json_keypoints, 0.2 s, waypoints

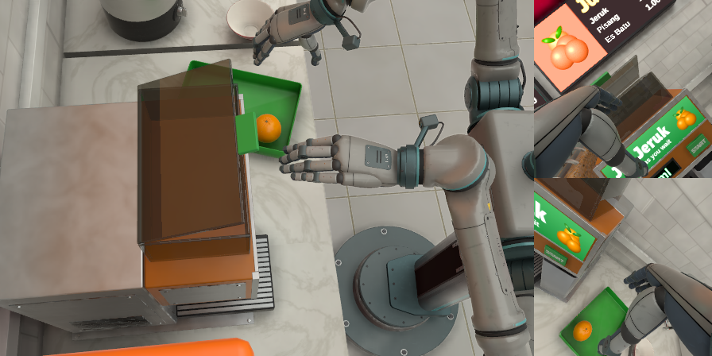R 530 -211 414, 0 0 -100, 100 0 0, 93, tips 15 -10 122, 21 103 119, 4 105 123, -13 105 119, -28 101 98. L 496 58 505, 62 -7 -78, -78 9 -62, 93, tips 15 10 122, 21 -103 119, 4 -105 123, -13 -106 119, -28 -102 98. Camera 601 395 1252, -4 -39 -92, -100 0 4
{"right": {"points": [529.7, -210.4, 533.7, 473.2, -210.5, 413.6, 586.3, -210.5, 413.7], "thumb": [14.8, -9.7, 122.0], "index": [21.3, 103.4, 119.1], "middle": [3.9, 105.1, 122.9], "ring": [-12.6, 105.4, 119.5], "little": [-28.4, 101.5, 98.4]}, "left": {"points": [421.5, 66.1, 599.2, 451.5, 63.3, 470.0, 539.6, 53.2, 540.2], "thumb": [15.0, 9.7, 122.0], "index": [21.3, -103.4, 119.0], "middle": [4.0, -105.0, 122.9], "ring": [-12.5, -105.6, 119.4], "little": [-28.3, -101.5, 98.4]}}

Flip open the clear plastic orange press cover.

{"right": {"points": [529.6, -209.8, 534.0, 473.1, -209.9, 414.0, 586.2, -209.8, 414.0]}, "left": {"points": [421.8, 60.2, 600.5, 455.2, 56.9, 472.1, 541.4, 46.9, 544.6]}}
